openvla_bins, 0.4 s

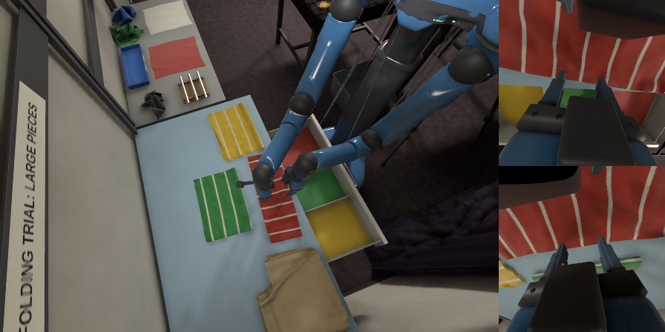R 56 118 1021, 4 40 91, 24 89 -40, 60. L 166 91 1029, -16 44 88, -23 -88 40, 60. Base. Camera 1826, -4 -41 -91

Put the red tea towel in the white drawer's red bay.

128 135 146 128 128 128 162 125 136 143 128 128 128 163 128 128 128
